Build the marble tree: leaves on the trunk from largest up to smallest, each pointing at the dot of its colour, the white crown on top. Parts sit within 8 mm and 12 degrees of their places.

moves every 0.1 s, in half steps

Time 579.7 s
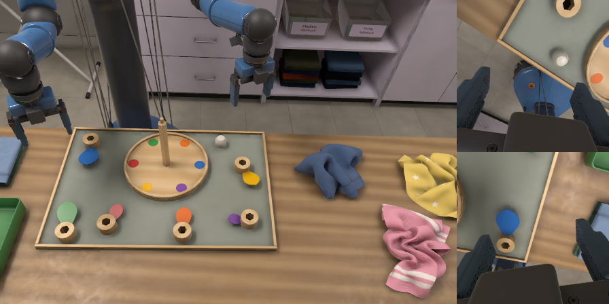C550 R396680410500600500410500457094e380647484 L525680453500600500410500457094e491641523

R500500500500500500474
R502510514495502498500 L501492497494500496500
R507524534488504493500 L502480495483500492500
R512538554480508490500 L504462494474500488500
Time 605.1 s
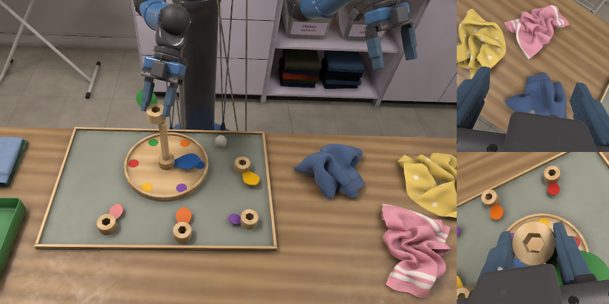C550 R463669423481573435404499528046e446654531 L609635439529574439410500457094e566647527

R515502513
hold
R500500500
hold
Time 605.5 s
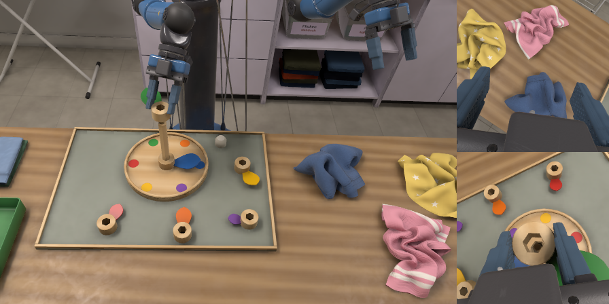C550 R465669425481574435404499527046e445653532 L609635439529574439410500457094e566647527

R500502500
R501508502
R499516503500502500500
R499522503
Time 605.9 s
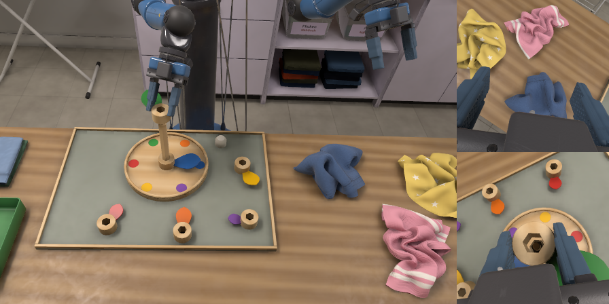C550 R465672425480574435404499528046e445653532 L609635439529574439410500457094e566647527

R501528502
R500530500
R500532500
R501548502
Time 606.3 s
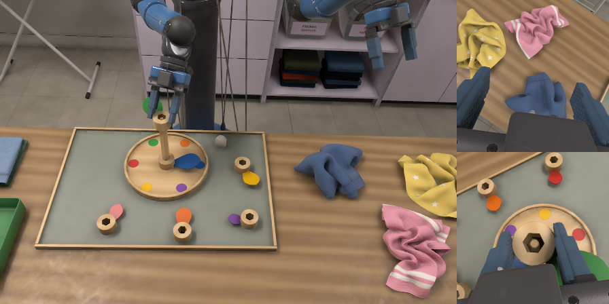C550 R465679425480574435404500528046e444653534 L609635439529574439410500457094e566647527

R501568502
R500586500
R500598500
R501598502
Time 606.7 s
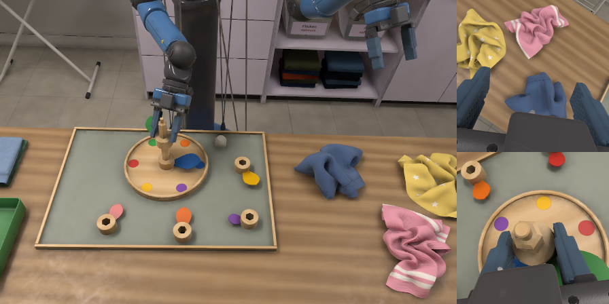C550 R465699425480573435404499528046e443652536 L609635439529574439410500457094e566647527

R501590502
R501570502
R501546502502500499522
R501522502
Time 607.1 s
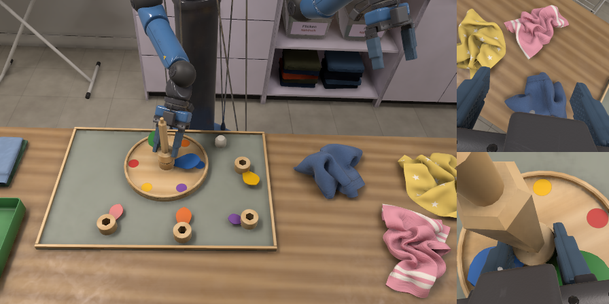C550 R465713425480574435404499528046e443653534 L609635439529574439410500457094e566647527

hold
hold
hold
hold
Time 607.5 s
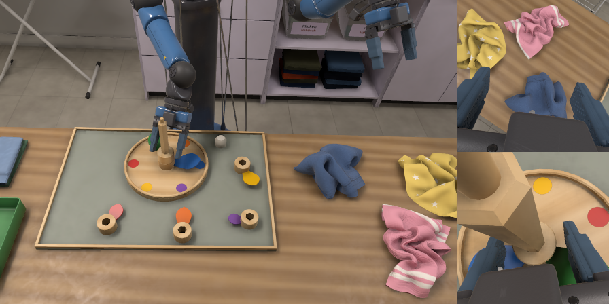C550 R465713426481574436404499528068e443653534 L609635439529574439410500457094e566647527

hold
hold
R508476521500498500500
R518454542499494498500
R532454549499488498500
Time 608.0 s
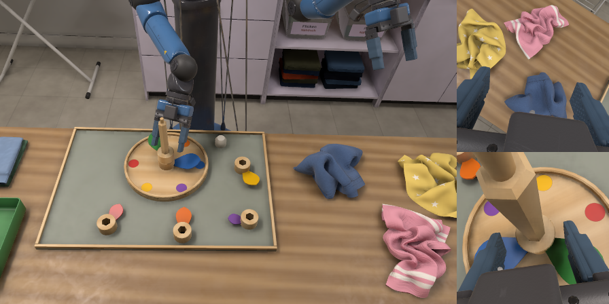C550 R467708430482574435404500526068e440652538 L609635439529574439410500457094e566647527

R544464548500482500500
R563478539500476500500
R581494531500470500500
R594510522500464500500
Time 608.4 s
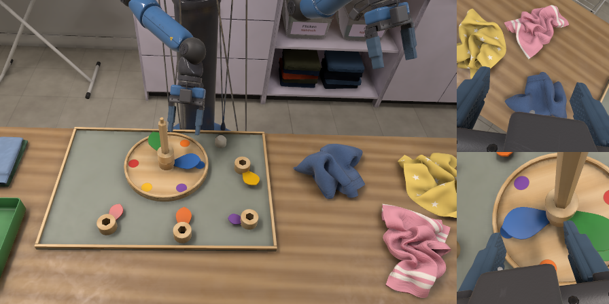C550 R481703439494574433400500509068e432650538 L609635439529573439410500457094e566647527

R603520513500462500500
R607530507500462500500
R609534502499462498500
R602534496499460498500
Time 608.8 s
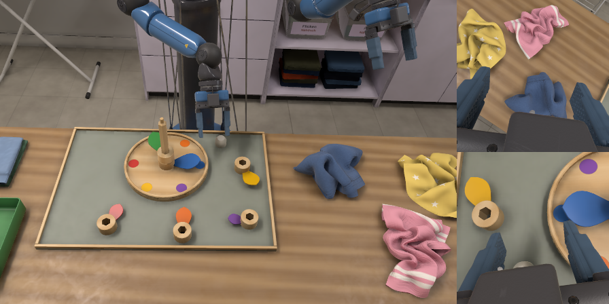C550 R503709440513573433402500481068e435652529 L609635439529574439410500457094e566647527

R587532492500462500500
R560522492502470499500
R534512493501478497500
R514506496499488498500
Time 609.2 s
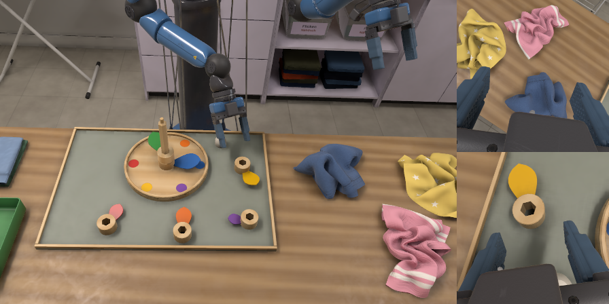C550 R517714439528573438409500459068e440654525 L609635439529574439410500457094e566647527

hold
R500498500500498500500
hold
R500500500
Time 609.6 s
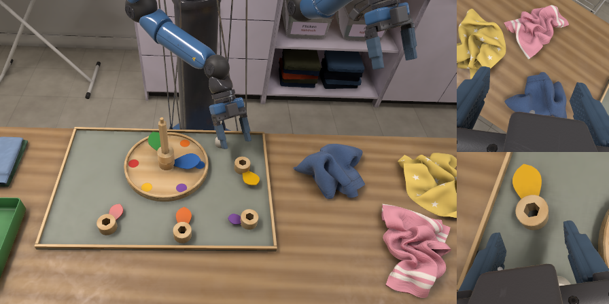C550 R518714438529573438410500457068e441654525 L609635439529573439410500457094e566647527

R501504497
R510518480
R519532460
R522536452
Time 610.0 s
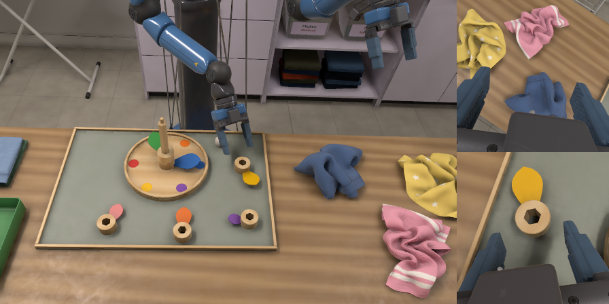C550 R520718434529573438410500457068e445655522 L608635439529573439410500457094e566647527

R520534458500500500485
R514524469
R509516482
R505506491
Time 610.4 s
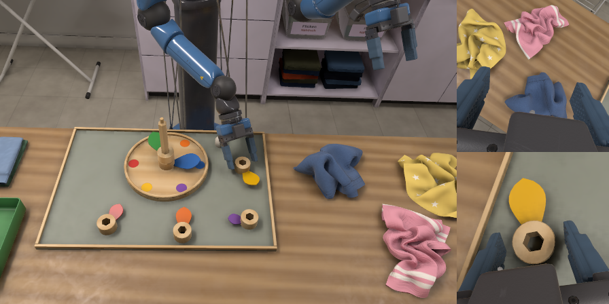C550 R523724426529573438410500457068e452655516 L609635439529574439410500457094e566647527

hold
hold
R500500500500500500460
R500500500500500500460
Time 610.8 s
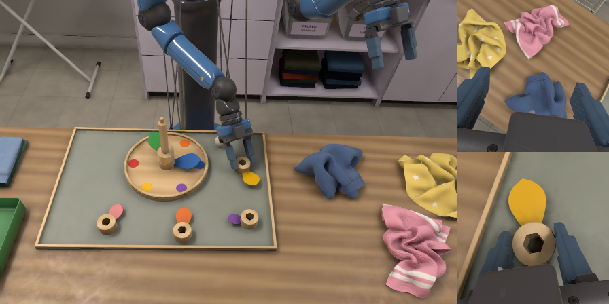C550 R523724426529573438410500457047e452655516 L609635439529573439410500457094e566647527

R500500500500500500490
R500500500500500500490
R500500500500500500490
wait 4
R497474499500506500500
R489446496500514500500
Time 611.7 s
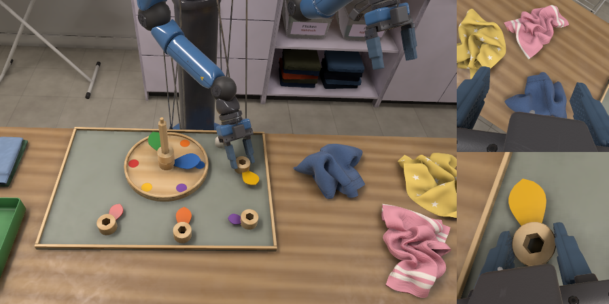C550 R523722426528573438409500459047e451655516 L609635439529574439410500457094e566647527

R475426494500524500500
R459418493500532500500
R449412491500534500500
R442412490500536500500
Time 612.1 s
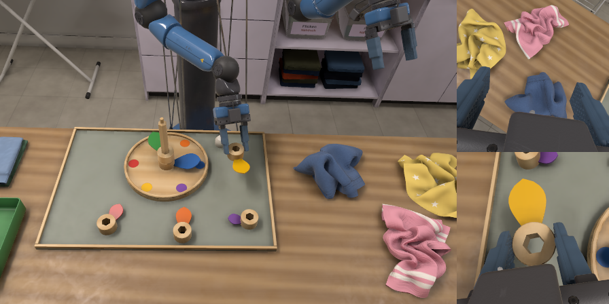C550 R515704425515573434402501479047e449655519 L609635439529573439410500457094e566647527

R437416492499536503500
R435418493499536503500
R431418495500536500500
R426422497500534500500
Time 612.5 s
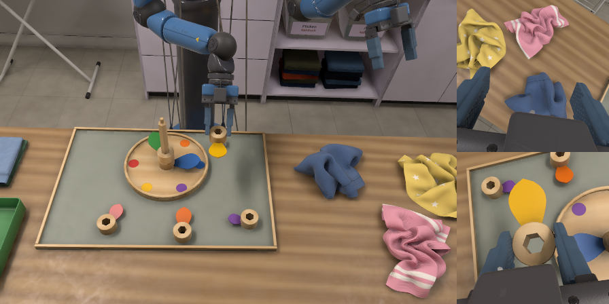C550 R501686424497573432400500506047e448655520 L609635439529574439410500457094e566647527

R421428502498534501500
R418434503499536503500
R413448503501536502500
R411464504500534500500
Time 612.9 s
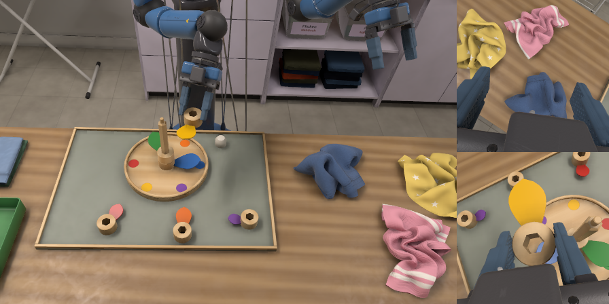C550 R483672424479573435405500531047e448655521 L609635439529573439410500457094e566647527

R418480503498530501500
R427490504499526503500
R443498500501520502500
R460500499500512500500
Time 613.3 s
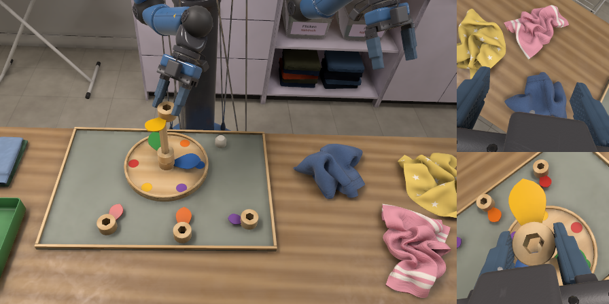C550 R467669425467573441413500549047e447655523 L609635439529574439410500457094e566647527

R478502501498506501500
hold
hold
R500498500
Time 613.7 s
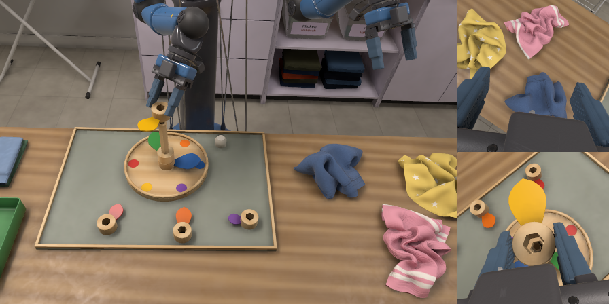C550 R464669425465573441414500551047e447655525 L609635439529574439410500457094e566647527

R500500500
R500506500
R500514500502500499500
R501522502
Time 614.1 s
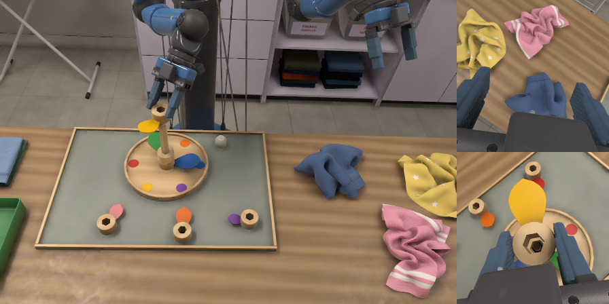C550 R464671425465573441414500551047e447655525 L609635439529574439410500457094e566647527

R501526502
R500526500
R500524500
R501534502
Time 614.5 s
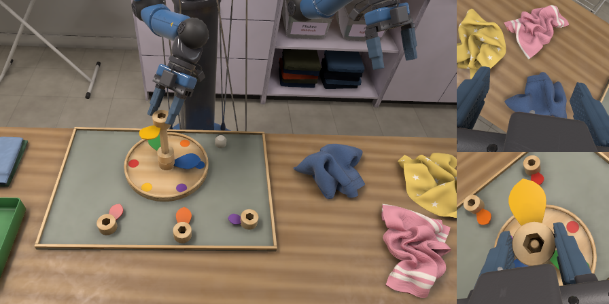C550 R464678425465573442414500551047e446654526 L609635439529574439410500457094e566647527

R501546502
R500566500
R500584500
R500586500
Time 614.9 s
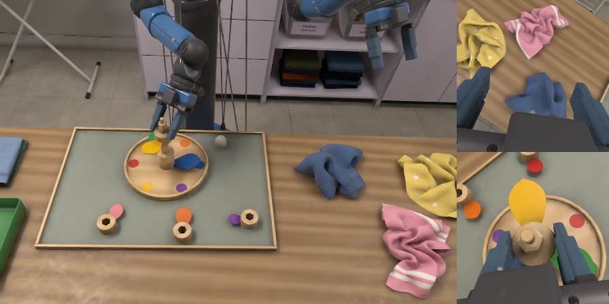C550 R464694425465573442414500551047e445654528 L609635439529574439410500457094e566647527

R501576502
R501558502
R499540503500500500521
R499518503
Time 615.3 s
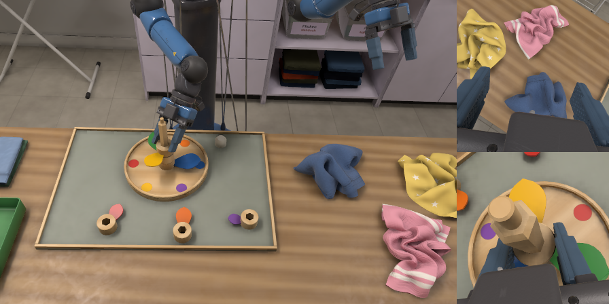C550 R464705425465573441414500551047e444654529 L609635439529574439410500457094e566647527

R500504500
hold
hold
hold
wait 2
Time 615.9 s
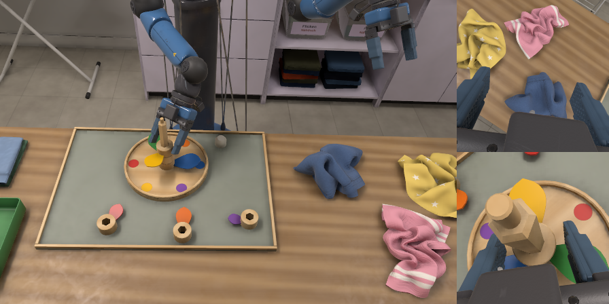C550 R464705425465573441414500551068e445654528 L609635439529574439410500457094e566647527

R514476520
R526454536
R536452538502498499500
R546458532504496498500
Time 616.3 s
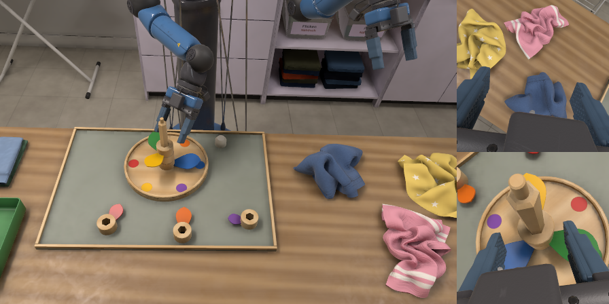C550 R469698431466573441414500551068e441653530 L609635439529574439410500457094e566647527

R552472516504494498500
R554488497505494497500
R555502476505494497500
R557512456504492498500
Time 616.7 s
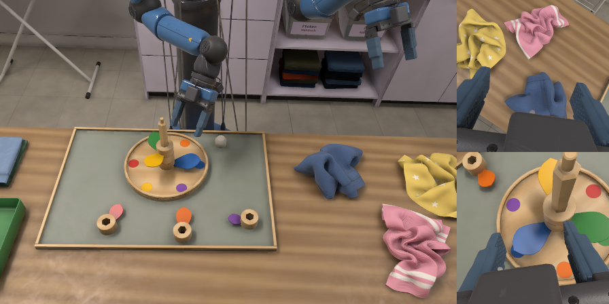C550 R481694431469576442412500547068e445655523 L609635439529573439410500457094e566647527

R552522436504490498500
R542530420504490498500
R528534409500490500500
R515536405497490499500
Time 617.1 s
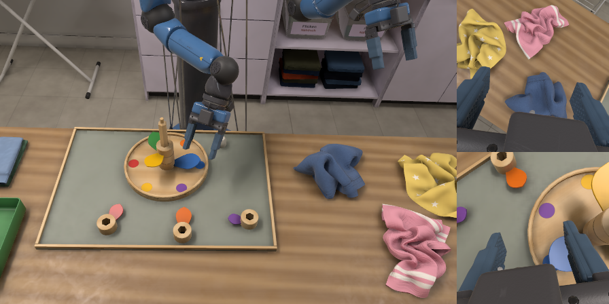C550 R490701414474577442408499540068e456655511 L609635439529574439410500457094e566647527

R502536402496492500500
R492536402496492500500
R483534407495494503500
R478534411495496503500
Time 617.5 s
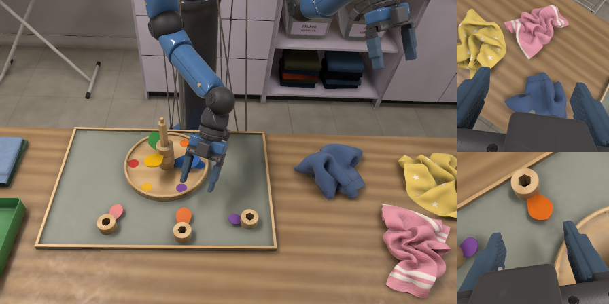C550 R489709393476575438406499535068e463653497 L609635439529574439410500457094e566647527

R480530430496496500500
R482524453
R489512476498498501500
hold
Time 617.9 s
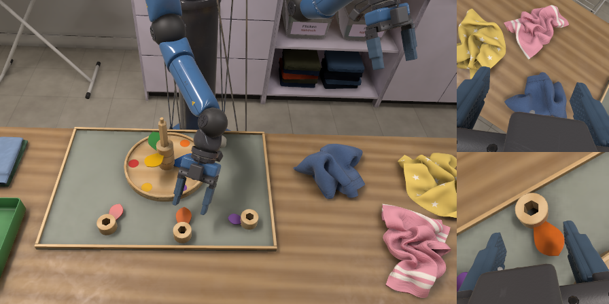C550 R485714381477574436406500533068e465650488 L609635439529574439410500457094e566647527

hold
hold
R492518477
R483536455
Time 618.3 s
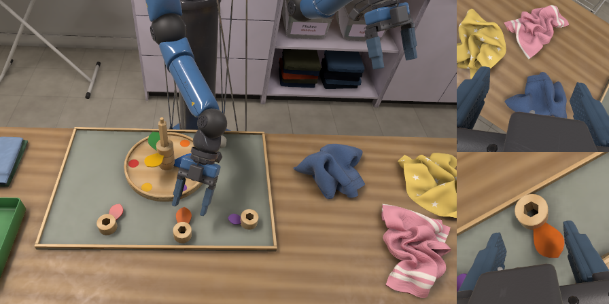C550 R485715380477573436406500533068e466650486 L609635439529573439410500457094e566647527

R482538449
R485534454500500500485
R489524468
R492514479
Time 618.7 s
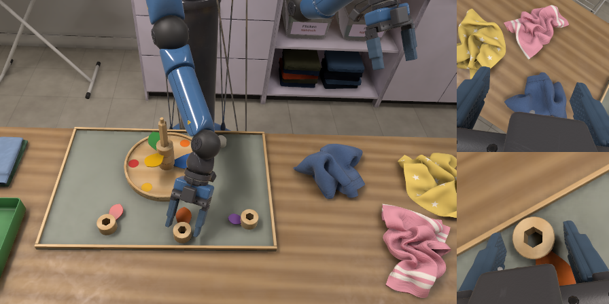C550 R481723369477573436406499533068e469644474 L609635439529574439410500457094e566647527

R496506491
hold
hold
R501500502500500500460
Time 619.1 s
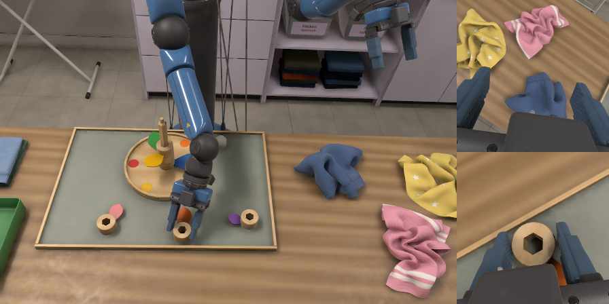C550 R481724368477573436406500533053e469642471 L609635439529573439410500457094e566647527

R500500500500500500460
R500500500500500500490
R500500500500500500490
R500500500500500500490
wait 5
R499472503500502500500
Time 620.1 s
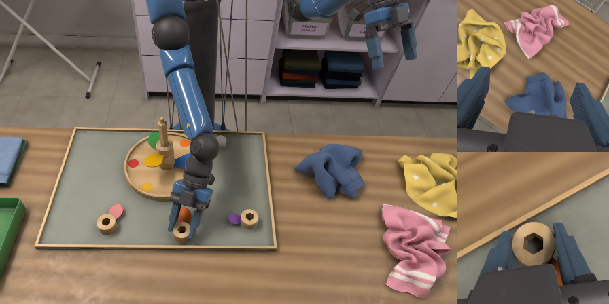C550 R481724368477573436406500533046e469643472 L609635439529574439410500457094e566647527

R499440507500504500500
R494418520500508500500
R488408535500514500500
R485406547500516500500
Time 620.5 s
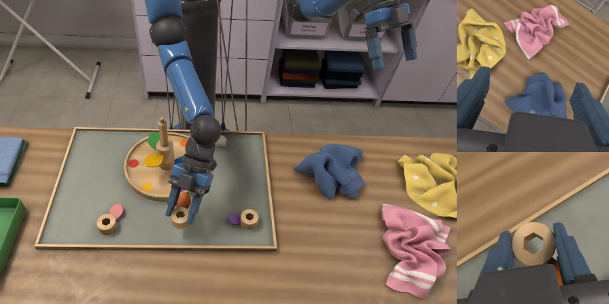C550 R479708373474574438408500539046e466648482 L609635439529574439410500457094e566647527

R483410557500518500500
R480418565498518501500
R479422567499520503500
R478424570501522502500
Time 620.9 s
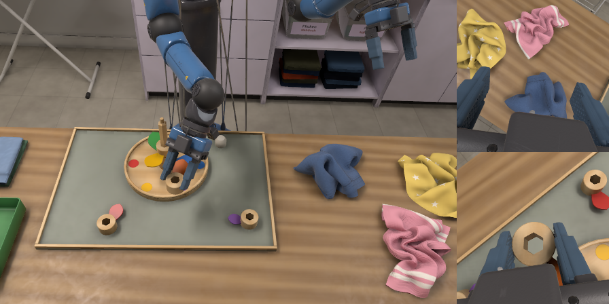C550 R476689387466573441414500551046e462652494 L609635439529574439410500457094e566647527

R476428575500522500500
R474434581500522500500
R473440583501522502500
R471450584501524502500
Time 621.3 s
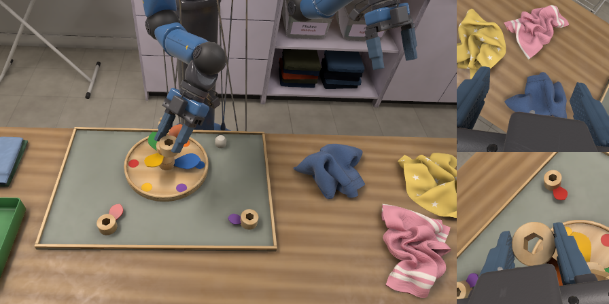C550 R471674404457574448423500564046e459654502 L609635439529574439410500457094e566647527

R470462582501524502500
R475478574501518502500
R480492565500514500500
R482502551498510501500
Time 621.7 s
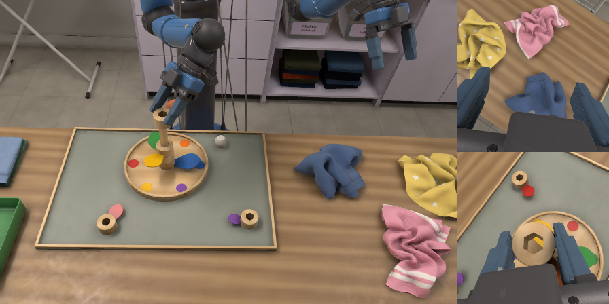C550 R465669421450574454432500573046e455655511 L609635439529574439410500457094e566647527

R488504536500506500500
R494502520501504502500
hold
hold
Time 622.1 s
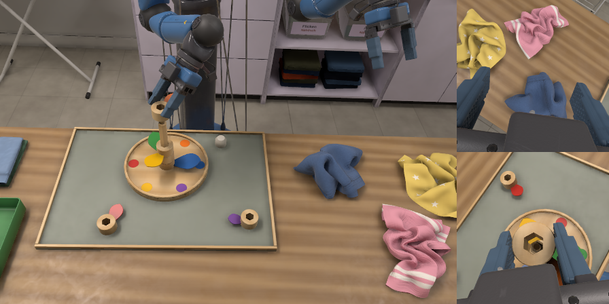C550 R464669426448573455434500576046e453655514 L609635439529573439410500457094e566647527

hold
R500508500
R498516501
R498522501499500498500
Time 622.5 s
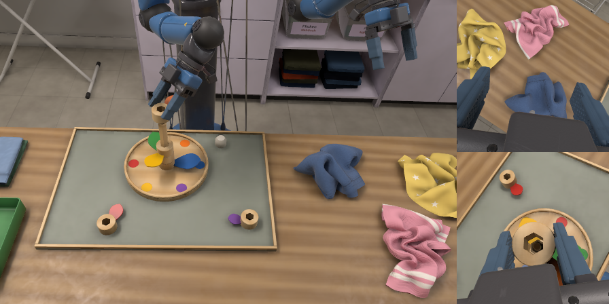C550 R464671426448573456435499576046e453655515 L609635439529574439410500457094e566647527

R501526502
R501526502
R500528500
R500540500
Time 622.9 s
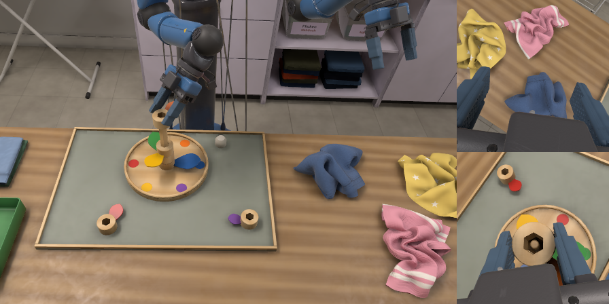C550 R464677426449573455435500576046e452655516 L609635439529574439410500457094e566647527

R500554500
R501570502
R501578502
R500564500
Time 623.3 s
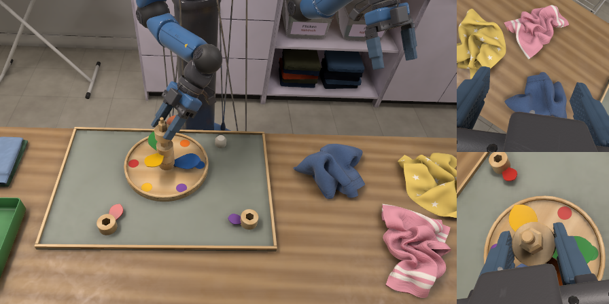C550 R464692426448573455435500576046e450655518 L609635439529574439410500457094e566647527

R500544500502500499521
R501522502
hold
hold
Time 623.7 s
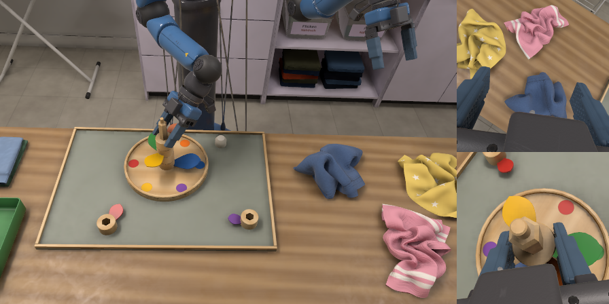C550 R464698426448573456435500576052e450655519 L609635439529574439410500457094e566647527

hold
hold
hold
hold
R507486506
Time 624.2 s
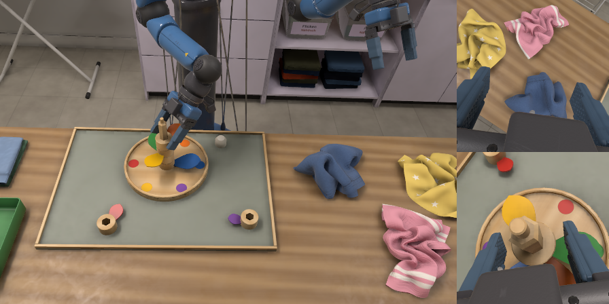C550 R464698426448574456435500576067e450655519 L609635439529574439410500457094e566647527

R511472510501500497500
R503468507506502493500
R493468499510502489500
R478470482513502485500
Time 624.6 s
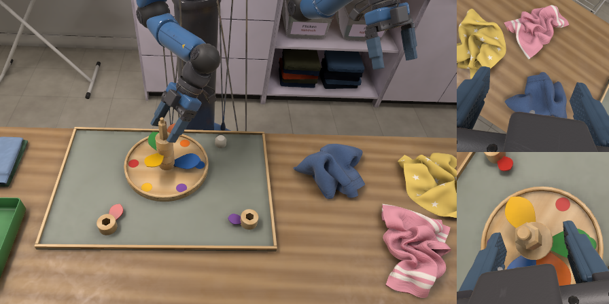C550 R464691427453579460435500576067e450655518 L609635439529573439410500457094e566647527

R461474465516504482500
R448482447517506481500
R443492432516506482500
R446506424513504485500
